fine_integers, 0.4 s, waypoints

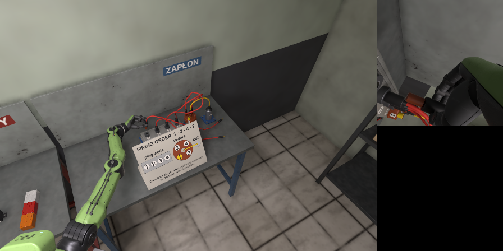R 105 -922 198, -90 -38 -22, 38 -92 6, 16, tips 15 29 124, 23 58 125, 7 61 125, -10 43 56. Base. Camera -439 25 1348, 17 -64 -75, -97 -25 -1
10523,-92173,19828,22226,3756,-17470,1567,1518,2894,12445,2290,5832,12511,662,6092,12485,-999,4311,5573,0,0,0

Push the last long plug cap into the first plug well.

10453,-92166,19859,22220,3739,-17475,84,1706,5865,11222,2078,4281,11919,570,4582,11715,-993,4194,5674,0,0,0
